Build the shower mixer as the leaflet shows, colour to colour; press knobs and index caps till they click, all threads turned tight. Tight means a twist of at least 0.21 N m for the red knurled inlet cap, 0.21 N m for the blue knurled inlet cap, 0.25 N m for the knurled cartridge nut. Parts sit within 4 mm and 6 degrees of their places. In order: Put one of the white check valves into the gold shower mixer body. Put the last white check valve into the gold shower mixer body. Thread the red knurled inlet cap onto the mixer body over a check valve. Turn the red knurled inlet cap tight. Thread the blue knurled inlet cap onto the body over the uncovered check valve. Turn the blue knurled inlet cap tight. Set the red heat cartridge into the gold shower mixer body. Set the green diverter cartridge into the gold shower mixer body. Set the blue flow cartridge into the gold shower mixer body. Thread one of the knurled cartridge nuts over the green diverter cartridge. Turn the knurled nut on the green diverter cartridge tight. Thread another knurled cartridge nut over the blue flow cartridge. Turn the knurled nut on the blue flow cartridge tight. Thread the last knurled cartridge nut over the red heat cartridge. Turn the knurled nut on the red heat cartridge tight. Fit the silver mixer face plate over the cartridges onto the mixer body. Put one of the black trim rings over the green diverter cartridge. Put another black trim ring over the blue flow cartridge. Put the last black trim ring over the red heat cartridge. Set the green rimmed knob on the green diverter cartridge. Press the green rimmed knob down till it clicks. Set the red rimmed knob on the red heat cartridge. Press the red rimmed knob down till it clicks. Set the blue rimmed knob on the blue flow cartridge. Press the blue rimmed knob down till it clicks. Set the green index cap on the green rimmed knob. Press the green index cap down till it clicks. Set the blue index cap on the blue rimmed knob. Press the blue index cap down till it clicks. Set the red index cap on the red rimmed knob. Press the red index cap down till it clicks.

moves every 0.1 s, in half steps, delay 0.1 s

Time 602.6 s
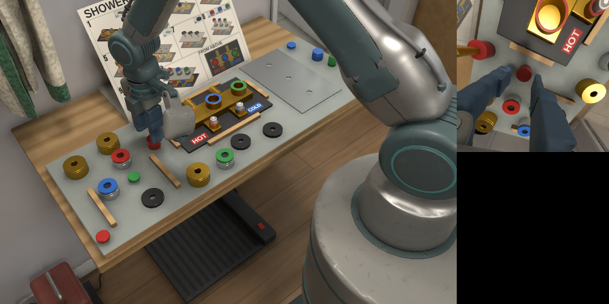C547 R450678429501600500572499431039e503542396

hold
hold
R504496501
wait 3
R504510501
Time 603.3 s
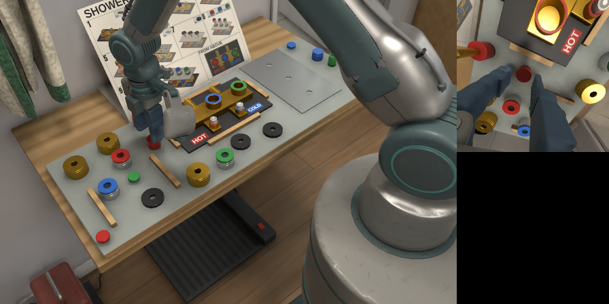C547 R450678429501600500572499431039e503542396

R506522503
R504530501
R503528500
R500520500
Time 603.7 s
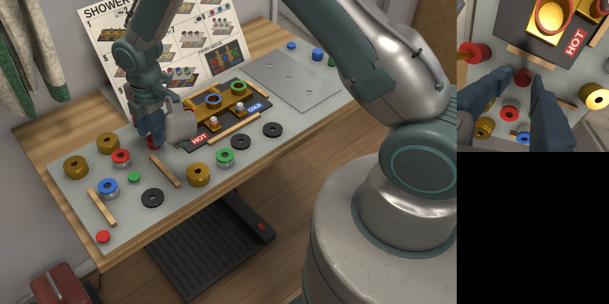C547 R451684429501600500572499431039e501545398

R500510503
R500502503
hold
hold
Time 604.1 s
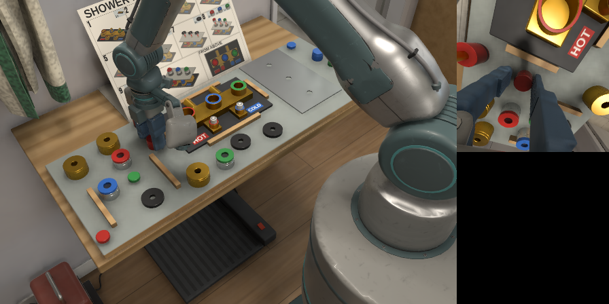C547 R450685430501600500572499431039e500546399

R503498497500500500481
hold
hold
R503496500
hold
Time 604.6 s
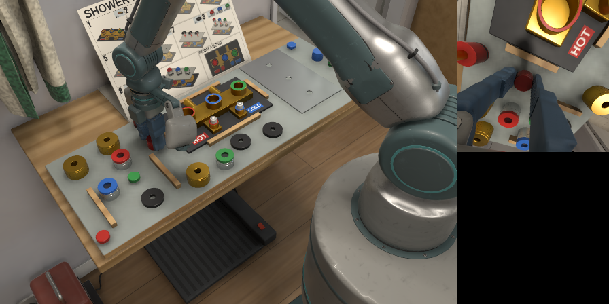C547 R450685430501600500572499431031e500546399

hold
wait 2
R503482500
R510464502499494501500
R534444512499470501500
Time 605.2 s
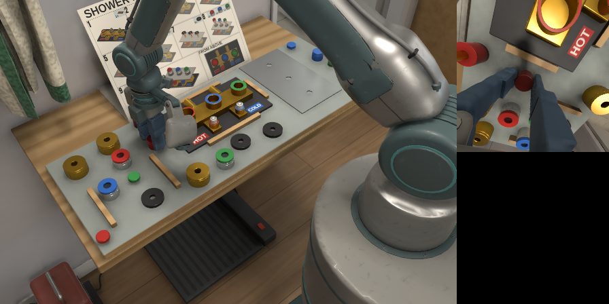C547 R450684430501600500572499431030e502544398

R562436524500442500500
R586442534500420500500
R598454539501406499500
R604466541501398499500
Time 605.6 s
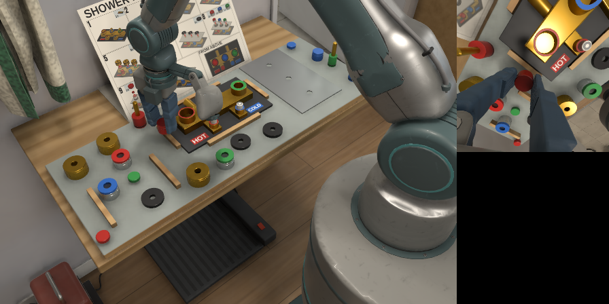C547 R461673434500600499592500460030e511536398

R602470543501394499500
R594480540501402499500
R579490535503416497500
R551506521503448497500
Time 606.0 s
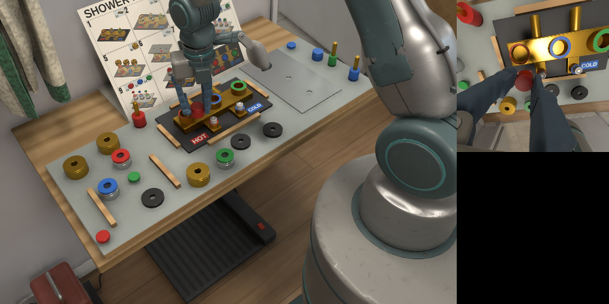C547 R480668443499600499595501530030e524529401

R522512509501476499500
R506512500
hold
R501500499
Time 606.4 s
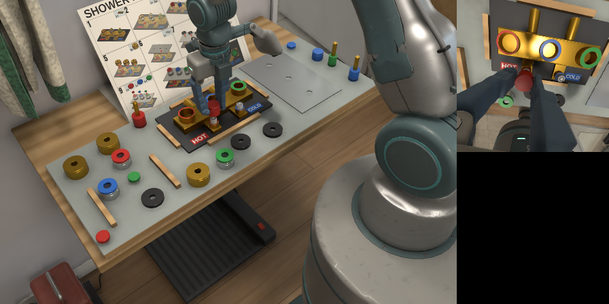C547 R487670446501600499585500552030e526530403

hold
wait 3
R499500499
hold
hold
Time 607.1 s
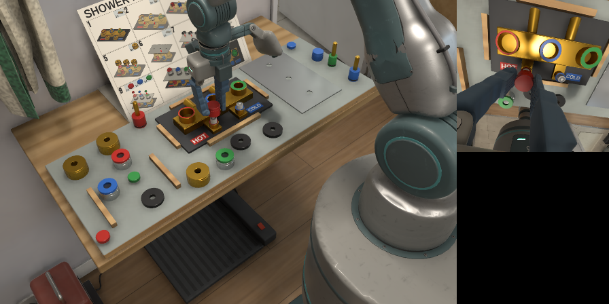C547 R487670446501600499585500552030e525530403

hold
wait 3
R501510499
R501522499
R501528499
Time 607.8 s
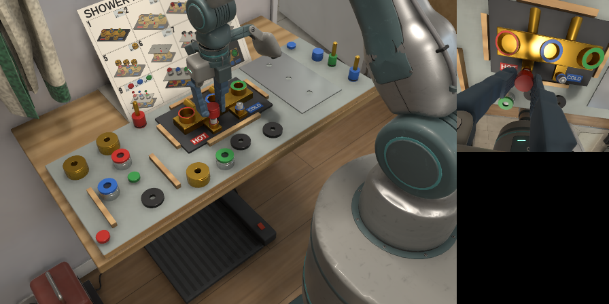C547 R487672445501600499585500552030e525530404

R501526499500506500500
R504520496500532500500
R506512492500564500500
R505506485500594500500
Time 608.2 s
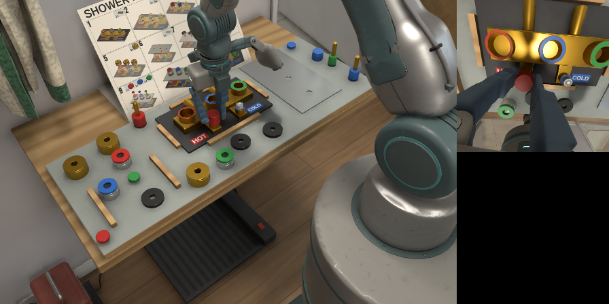C547 R487677445501600499592500539030e522533406

R502506482500614500500
R500504480499622499500
R498500480499624499500
R495500483499624499500
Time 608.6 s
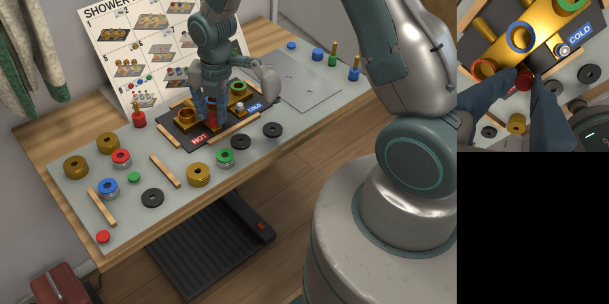C547 R487678442501600500587499451030e521533405

R492500486499626501500
R490500490499626501500
R487500493499622501500
R487500496499608501500
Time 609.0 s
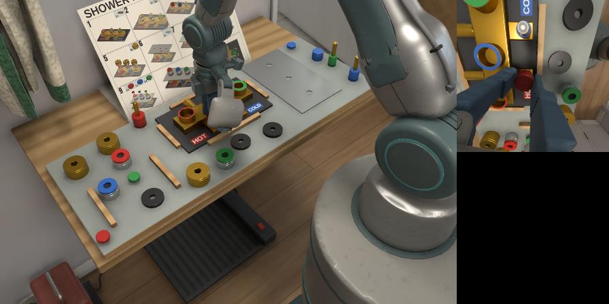C547 R485678440501600499528499404030e520533404

R490500496499588501500
R494500497501552501500
hold
hold
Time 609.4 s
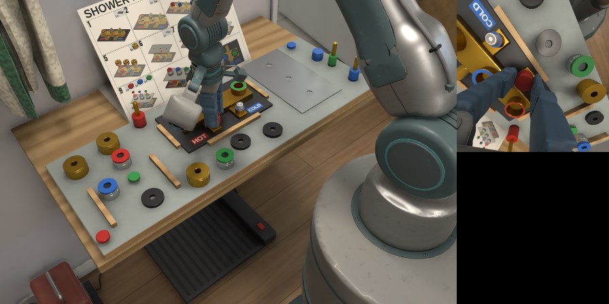C547 R483678440501600499477499403030e519534404

R503500497
R503500497500504500500
R499500499500530500500
R494498500500562500500
R491498503500592500500
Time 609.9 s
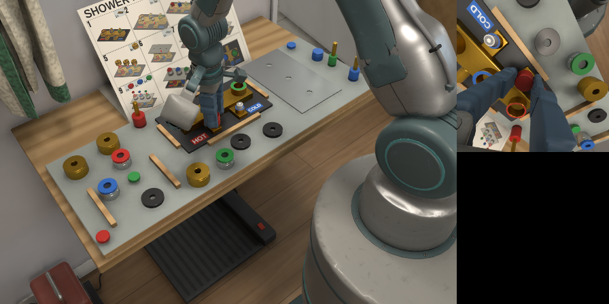C547 R482678440501600499469499405030e519534404

R491498506500610500500
R491498508500620500500
R494498511500622500500
R498498513501622499500
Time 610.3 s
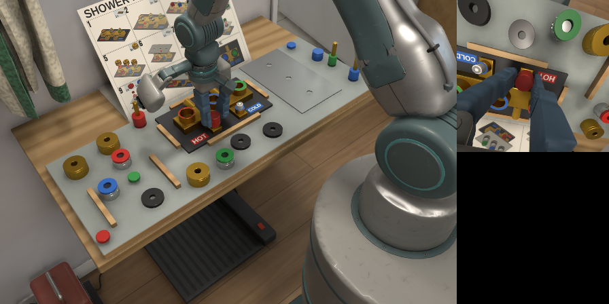C547 R480678441501600499414500450030e518535405

R501498513501620499500
R504498513501620499500
R507498513501622499500
R511498512501622499500
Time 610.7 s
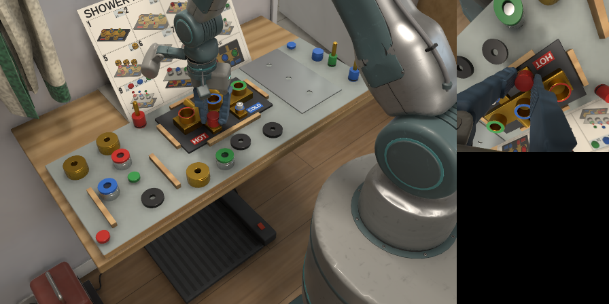C547 R480678445500600499409501542030e519536407

R514498509501622499500
R515498507500622497500
R517498503500622497500
R518498499500620497500
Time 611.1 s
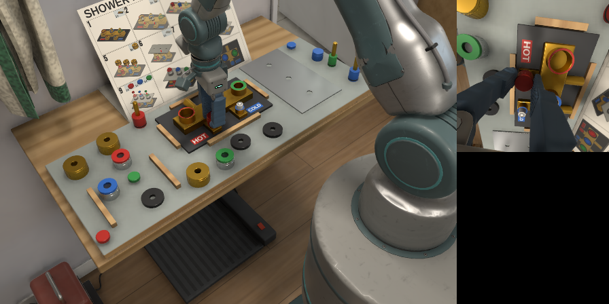C547 R482678447500600499463501593030e520536407

R517498497500618497500
R517498495499604499500
R513498493499584499500
R509498494499550499500
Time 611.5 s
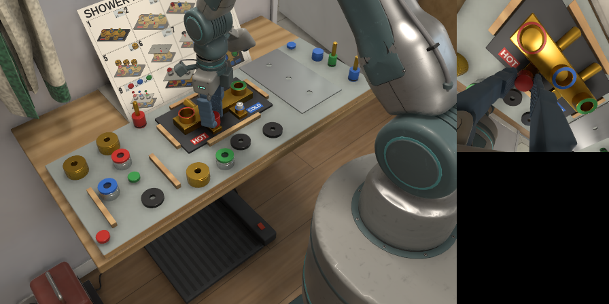C547 R485678447500600500542500591030e521535408

hold
R503498497499502499500
hold
hold
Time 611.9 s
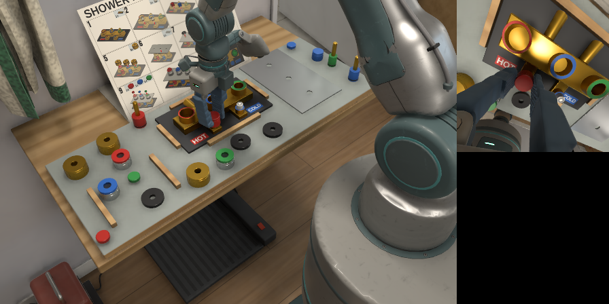C547 R485678447501600500561500579030e521535407

R503498500499492499510
R503498503499478499506
R497498506500440500500
R490500504500404500500
R483498503500382500500
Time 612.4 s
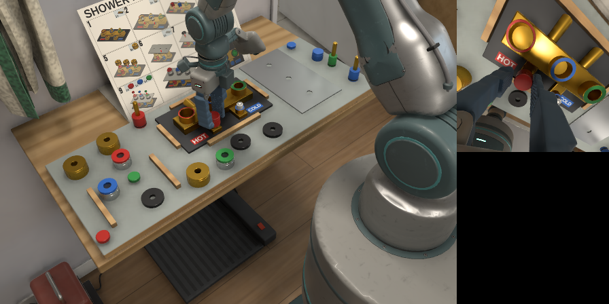C547 R485678447501600499546500589036e521535408

R482498498500378500500
R483498494500378500500
R485498490500380500500
R488498487499380501500
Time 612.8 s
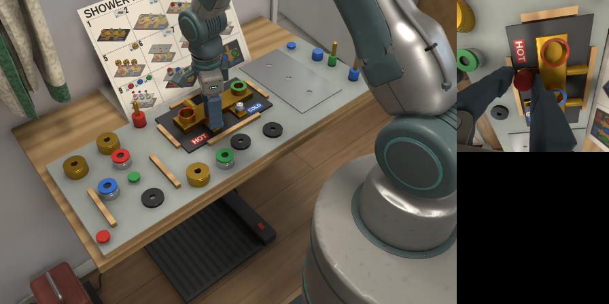C547 R482678447501600499464501593036e519536408

R489498486499378501500
R495498483499378501500
R498496480500380503500
R500496480500380503500
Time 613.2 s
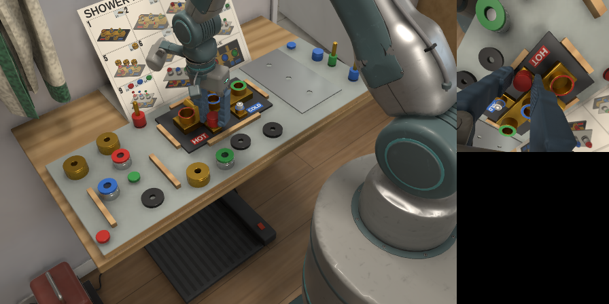C547 R479679445501600499406501534036e518536406

R505498482500380500500
R509498483500378500500
R513498485499378499500
R516496488499380501500
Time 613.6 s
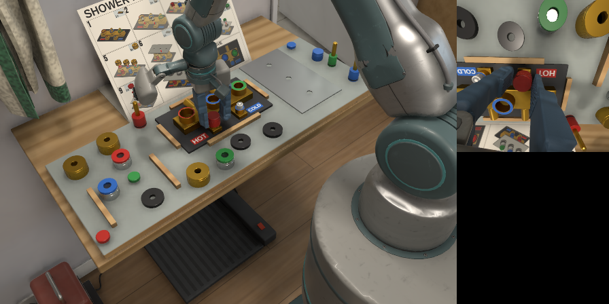C547 R480679440501600500419500442036e518535404

R517498489499380501500
R520498492500380500500
R520498498499378499500
R520498503499378499500
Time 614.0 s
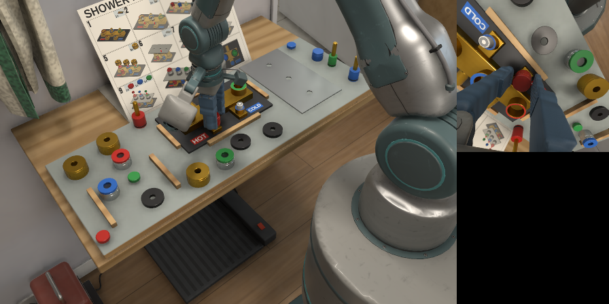C547 R483678439500600500490500400036e520533404

R520498506500378500500
R518498507500380500500
R515496510500380500500
R511496517500378500500
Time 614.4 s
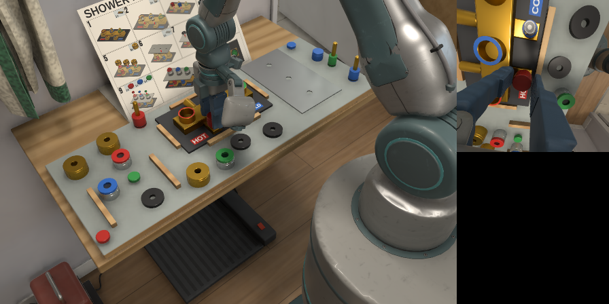C547 R487678440501600499569499428036e522533405

R508498517501378499500
R505498517501380499500
R501498516500382500500
R497498514500396500500
